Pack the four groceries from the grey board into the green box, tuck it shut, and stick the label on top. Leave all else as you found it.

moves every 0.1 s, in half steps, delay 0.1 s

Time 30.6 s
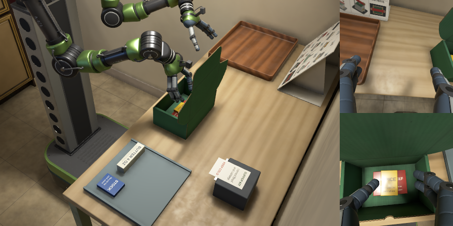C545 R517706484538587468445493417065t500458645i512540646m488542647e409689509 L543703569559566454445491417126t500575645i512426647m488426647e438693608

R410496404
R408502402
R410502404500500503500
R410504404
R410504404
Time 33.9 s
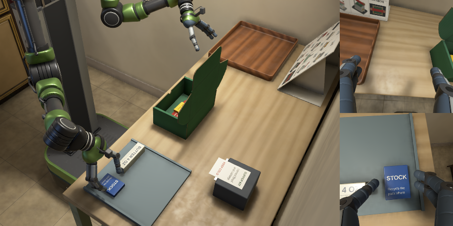C545 R456729404536588470445494417066t500458645i512541646m488542647e393688486 L543703568559567454445491417126t500575645i512426647m488426647e438693608

R499520501
hold
hold
hold
Rt500509500i500492500m500492500
Rt500512500i500488500m500488500
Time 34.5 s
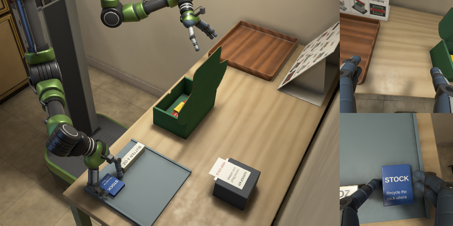C545 R457734404536588470445494417066t500458645i512541646m488542647e393688486 L543703568559566454445491417126t500575645i512426647m488426647e438693608

Rt500512500i500488500m500488500
R500502503t500501500i500499500m500499500
R500502503t500502499i500501500m500497499
Rt500506499i500499500m500495499
Rt500507498i500497499m500493499
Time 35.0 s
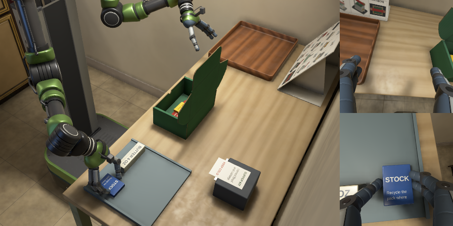C545 R457734404536588469445493417051t500466645i512532646m488536646e393688486 L543703569559566454445491417126t500575645i512426647m488426647e438693608

Rt500509498i500494499m500491499
Rm500490499
Rt500508499
hold
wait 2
R499468507
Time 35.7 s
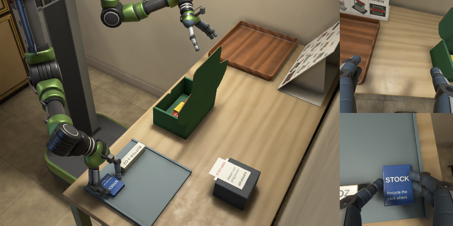C545 R457734404536588469445493417048t500468645i512531646m488536647e393688486 L543703569559566454445491417126t500575645i512426647m488426647e438693608

R503434514
R520414537
R538416564
R553428588
R562434596
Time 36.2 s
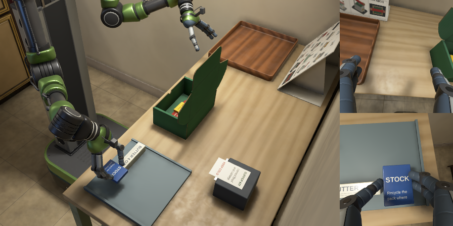C545 R461720411535588469445493417048t500468645i512531646m488536647e394688488 L543703568559566454445491417126t500575645i512426647m488426647e438693608

R566442601
R568446599
R569454601
R573462602
R576472605
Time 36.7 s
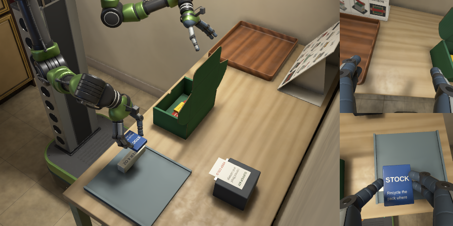C545 R476708433535588469445493417048t500468645i512531646m488536647e396690497 L543703568559567454445491417126t500575645i512426647m488426647e438693608

R579482605
R580492603
R580498603
R580502603
R580502603
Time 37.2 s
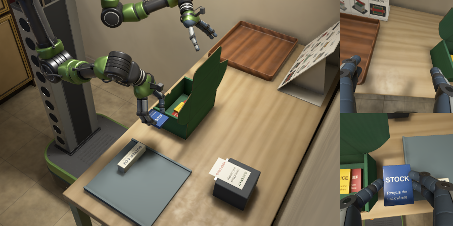C545 R496706458535588469445493417048t500468645i512531646m488536647e400690503 L543703569559566454445491417126t500575645i512426647m488426647e438693608

R582502602
R582502602
R582504602
R579502599
R568502588
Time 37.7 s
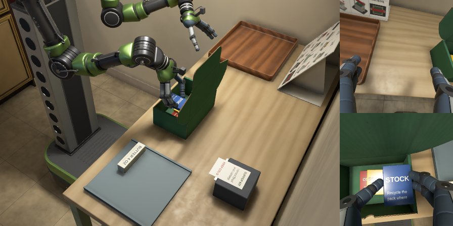C545 R513707479535588469445493417048t500468645i512531646m488536647e407689506 L543703569559566454445491417126t500575645i512426647m488426647e438693608

R554500571
R532500544
hold
hold
R497498500
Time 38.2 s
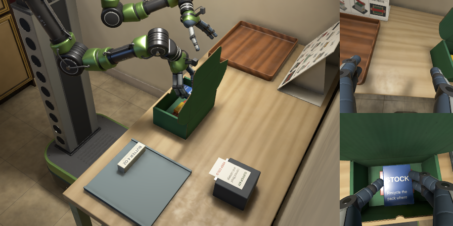C545 R523707491535588469445493417048t500468645i512531646m488536647e414687509 L543703569559566454445491417126t500575645i512426647m488426647e438693608

R497498500
hold
hold
hold
R496498499
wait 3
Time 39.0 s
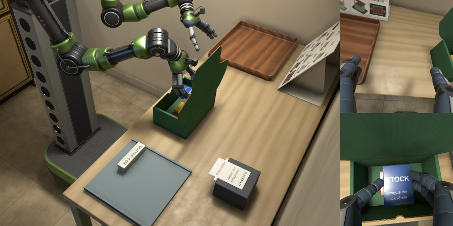C545 R522707490536588470445493417048t500468645i512531646m488536647e413687509 L543703569559566454445491417126t500575645i512426647m488426647e438693608

R497534500
R497572500
R497598500
R497596500
R497576500
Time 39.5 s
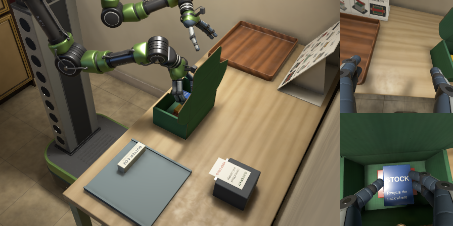C545 R522717490535588470445493417048t500468645i512531646m488536647e411688510 L543703569559566454445491417126t500575645i512426647m488426647e438693608

R496552501
R496526501
R497510500
hold
hold
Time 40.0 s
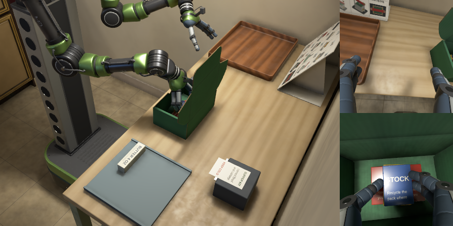C545 R522728490536588469445493417048t500468645i512531646m488535647e409689510 L543703569559566454445491417126t500575645i512426647m488426647e438693608

hold
Rt500504499i500498500m500495499
R497492500t500501500i500500501m500500501
R497458500t500498500i500502500m500502500
R499420499t500497500i500503500m500503500
R492386491t500496500i500504500m500503500
R477380480t500491500i500509500m500507500
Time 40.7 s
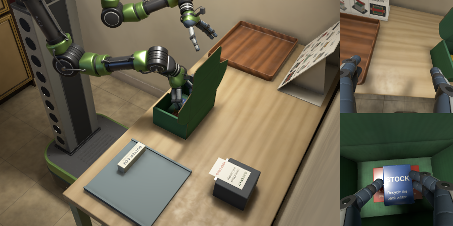C545 R522722490536588469445493417052t500466645i512532646m488538647e409689510 L543703569559567454445491417126t500575645i512426647m488426647e438693608

R451404456t500484500i500517500m500515499
R425440430503500500500t500477500i500523500m500521499
R407474412t500475500i500527500m500523500
R398492404t500476501i500526500m500518501
R397500402i500518500m500513500
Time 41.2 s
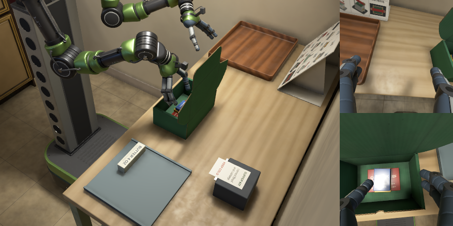C545 R511704480536589471445495417097t500443646i512556647m488559647e407689507 L543703569559566454445491417126t500575645i512426647m488426647e438693608

R398504404501500499500t500490500m500509500
R400504405t500496499m500505499
R400504405
R401508404
R401518404503502500500
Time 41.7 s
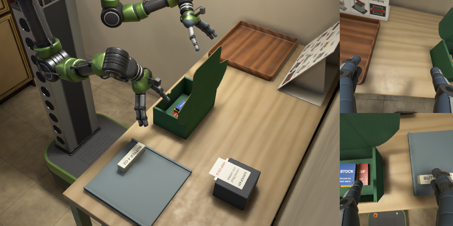C545 R489705458537588472445496416126t500425646i512574647m488574647e395692505 L543703569559566454445491417126t500575645i512426647m488426647e438693608

R408536405504502499500
R418554412
R437564428503500500500
R455564446503500500500
R475542469501500499500
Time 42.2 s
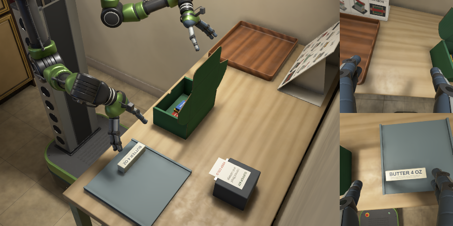C545 R470714438538589474445499416126t500425645i512574647m488574646e390692503 L543703568559566454445491417126t500575645i512426647m488426647e438693608

R487520487
hold
hold
hold
hold
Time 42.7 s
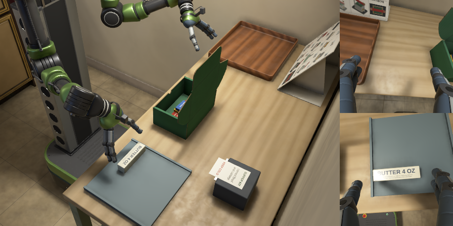C545 R467719434539589475445500416126t500425645i512574647m488574646e389692503 L543703569559566454445491417126t500575645i512426647m488426647e438693608

hold
R507520496
R516540490
R518554490
R514552492
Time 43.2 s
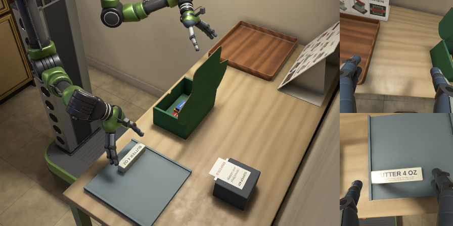C545 R469724433538589475445500416126t500425645i512574647m488574646e390692502 L543703569559566454445491417126t500575645i512426647m488426647e438693608

R508544497
R503534500
R499522501
R499510501
hold
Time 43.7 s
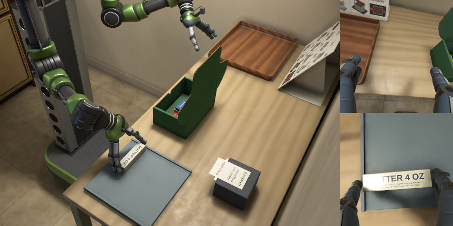C545 R470732432538589475445500416126t500425645i512574647m488574646e390692502 L543703569559566454445491417126t500575645i512426647m488426647e438693608

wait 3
Rt500505500i500496500m500495500
Rt500512500i500488500m500487500
Rt500512500m500488500
Rt500501500i500499500m500501500
Rt500502502i500501501m500499502
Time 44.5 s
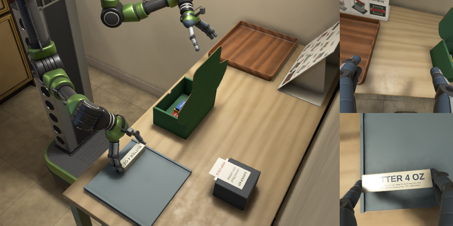C545 R470732432539589475445500416118t500431645i512567647m488567646e390692502 L543703568559566454445491417126t500575645i512426647m488426647e438693608

Rt500506504i500498503m500495503
Rt500508503i500494502
Ri500494502
Rt500508502i500493502m500493502
hold
Rm500493502
hold
R499494501
R497466503
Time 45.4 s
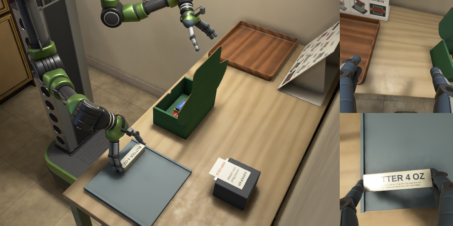C545 R470732432539589475445500416117t500433647i512568648m488567647e390692502 L543703569559566454445491417126t500575645i512426647m488426647e438693608

R499430507
R507400518
R520388531
R535394550
R549408564
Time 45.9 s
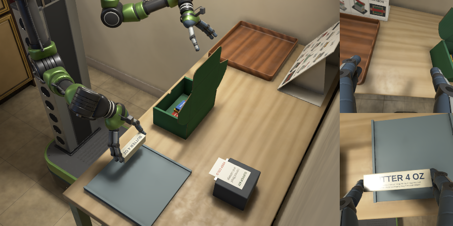C545 R472715435539589474445500417117t500433647i512568648m488567647e392691501 L543703568559566454445491417126t500575645i512426647m488426647e438693608

R565440579
R575468589
R580490598
R582498599
R585502599
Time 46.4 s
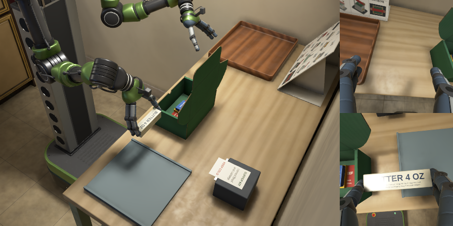C545 R486705451538589474445500417117t500433647i512568648m488567647e396691503 L543703568559567454445491417126t500575645i512426647m488426647e438693608

R583502598
R583502598
R582504599
R582502599
R582502596
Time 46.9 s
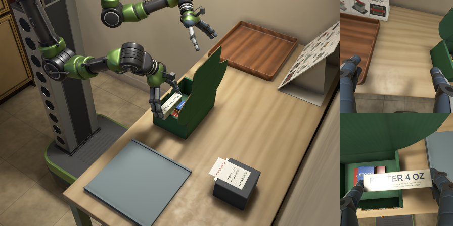C545 R507706475538589474445499417117t500433647i512568648m488567647e404690507 L543703569559567454445491417126t500575645i512426647m488426647e438693608

R570502585
R558500569
R534500543
hold
hold
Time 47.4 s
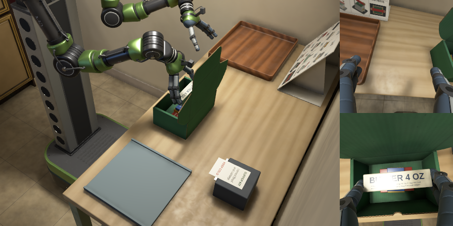C545 R521707491538589474445500417117t500433647i512568648m488567647e411688509 L543703569559566454445491417126t500575645i512426647m488426647e438693608

hold
hold
hold
R497528500
R497556500
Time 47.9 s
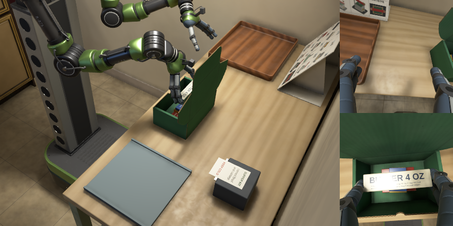C545 R521707491538589475445500416117t500433647i512568648m488567647e411688509 L543703569559566454445491417126t500575645i512426647m488426647e438693608

R496574501
R497568500t500506501i500493501m500494501
R497554500
R497536500
R497520500
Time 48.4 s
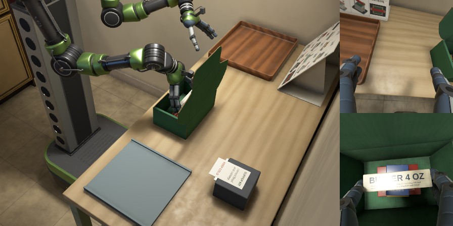C545 R521721491538589475445500416117t500433646i512567648m488567647e407689510 L543703569559566454445491417126t500575645i512426647m488426647e438693608

hold
hold
hold
Rt500505501i500495501m500496501 L496490482496498496500
R497490500t500502500i500498500m500499500 L494482460493496490500
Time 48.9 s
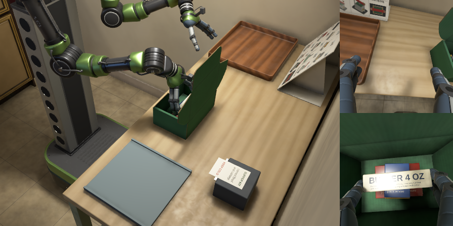C545 R521723491538589475445500416117t500433646i512567648m488567647e407690510 L543703569559566454445491417126t500575645i512426647m488426647e438693608

R499458499t500499500i500501500m500501500 L493476439487494484500
R499422499t500498500i500502500m500502500 L492472429486492480500
R499390496t500497501i500503501m500503501 L490470425485490479500
R494374491501500499500t500495500i500503500m500504500 L489470424485490479500
R487368482504500496500t500495500i500503500 L489472421483492480500
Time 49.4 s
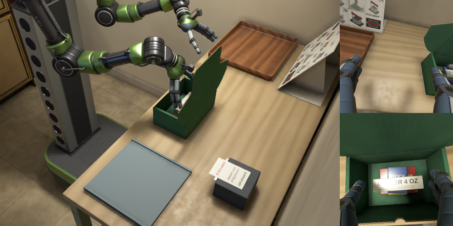C545 R521707490539589475445500416125t500429646i512571647m488571647e411688509 L542697553570553452449490414126t500575645i512426647m488426647e430693610

R477368474507500493500i500503500m500502500 L489476421483492480500
R470370467509500492500m500502500 L488478419483492480500
R468370465510502490500t500499500i500501500 L488482419486492480500
R466372463510502490500 L486484418486492480500
R470374462510500490500 L486488418486492480500
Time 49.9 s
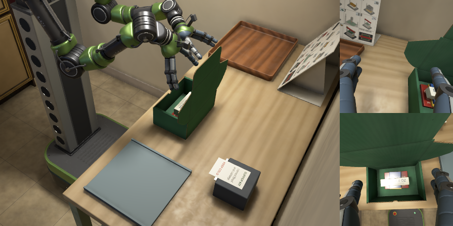C545 R516681484544587480445509417126t500425646i512574647m488574647e416686504 L541692536579538452453487413126t500575645i512426647m488426647e428692614

R483380455509500492500 L483490418484492482500
R503392443509500492500 L483492418484494482500
R540428429 L483494421486494483500
R570468422503500497500 L483496426487494484500
R579496427 L486498438490494487500
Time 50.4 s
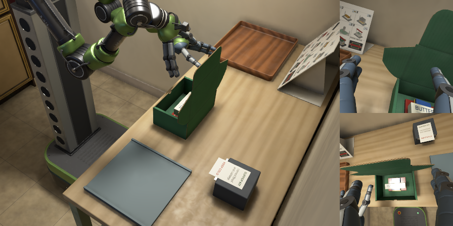C545 R517658472549586485446517418126t500425646i512574647m488574647e427678493 L538690518586521454456484411126t500575645i512426647m488426647e432693616

R569504442 L487500453493496490500
R543504466 L492500472496498493500
hold
R503500500
R499498501 L497496503
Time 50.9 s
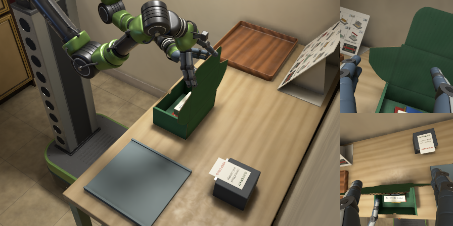C545 R529659462549586485446517418126t500425646i512574647m488574647e434671487 L537691510588514455458483411126t500575645i512426647m488426647e436693614

hold
R499502501 L499498499
R499512501 L500500489
R496524501 L500500477
R494532503 L501500470
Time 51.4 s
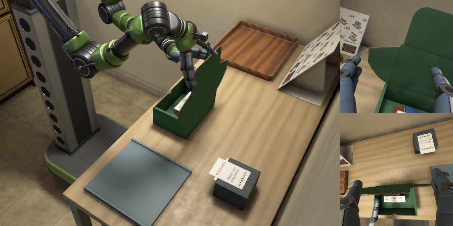C545 R529661463550586485446517418126t500425646i512574647m488574647e434672487 L537690508588514455458483411126t500575645i512426647m488426647e437693613

R493536504 L502498467
R494534503 L501498470
R491530506 L500500475
R479518513 L501500484
R465506524
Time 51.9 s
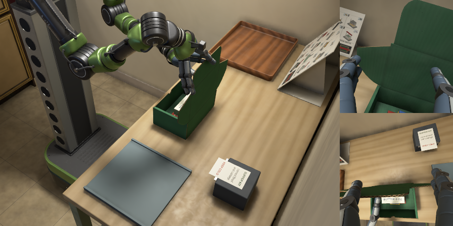C545 R527668463550585485446517418126t500425646i512574647m488574647e429675490 L537691502588514455458483411126t500575645i512426647m488426647e440693609

R450500532 L497498500
R445500538
R442506538
R445512538500500500500i500500499
R449520534t500500499 L501500499
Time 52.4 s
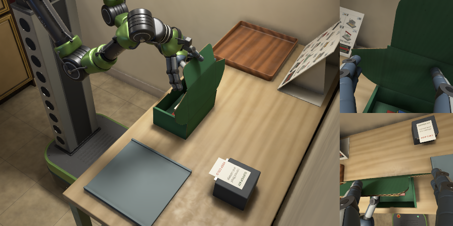C545 R517669470550585485445517418126t500425646i512574647m488574647e423680494 L537691502588514455457483411126t500575645i512426647m488426647e440693609

R455526531 L503502500
R460532525 L503506500
R467534521i500501500 L504508501
R473536518 L506512500499498501500t500498501
R477540514t500499500 L506514500
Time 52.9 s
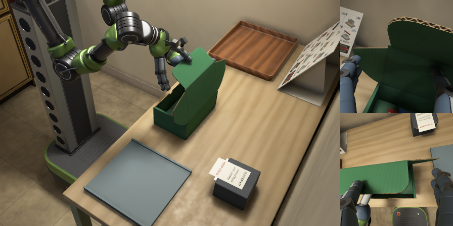C545 R508676476550585485445518418126t500425645i512574646m488574647e412687500 L537692502588514454456482412126t500577645i512426647m488426647e440693609

R483542511 L506514500
R489542508 L506512500t500496501
R491540506 Lt500496502
R496534504 Lt500496502
R499524501 Lt500496502
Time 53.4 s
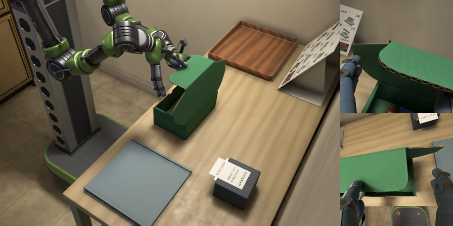C545 R506683478550585485445518418126t500424645i512574646m488574647e406689503 L537694502588514454456482412126t500577645i512426647m488426647e440693609

hold
Rt500502501 Lt500496502
R499502501
Lt500496501
Rt500503501i500499500m500499500 Lt500496501i500501500m500501500
R509482494499502501500t500511501i500490500m500491500 Lt500490500i500509500m500509500
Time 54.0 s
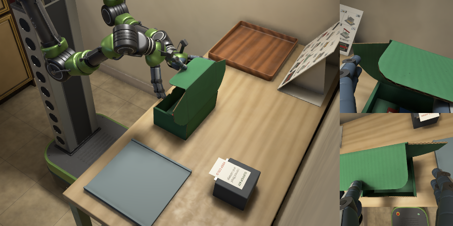C545 R506685478550585485445518418126t500424645i512574647m488574647e405689504 L537694502588514454456482412126t500575646i512426647m488426647e440693609

R523454483499504501500t500513501i500488500m500488500 Lt500488500i500512500m500512500
R535428465t500513500i500489499m500490499 L499500521501500501500t500489500i500511500m500511500
R541416448499498499500t500512500i500489500m500491499 L494496554503504503500t500490499i500511499m500511499
R514430427494490494500t500510500i500495500m500491499 L498490572510512507500t500497500i500502500m500502500
R471458408490480490500t500505500i500495500m500496500 L510480569516522513500t500484501i500512501m500512501
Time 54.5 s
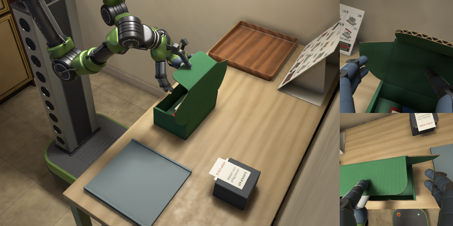C545 R511675473550585484445518419105t500438645i512560646m488560647e414685498 L537694505587515454456483412103t500561646i512440647m488440647e439693611

R438488401487472484500t500501500i500499500 L521474561521528516500t500498500i500501500m500501500
R430508401486466483500t500505500i500495500m500497500 L524474555524532518500t500486501i500512501m500512501
R451528425484464482500t500501500i500499500m500499500 L527474552525532520500t500503499i500499499m500499499
R483546455484462482500t500504500i500497500m500497500 L530476552525532520500t500489499i500508500m500508500
R509556483486464483500t500499500i500499500m500499500 L531476551525532520500t500506499i500496499m500496499
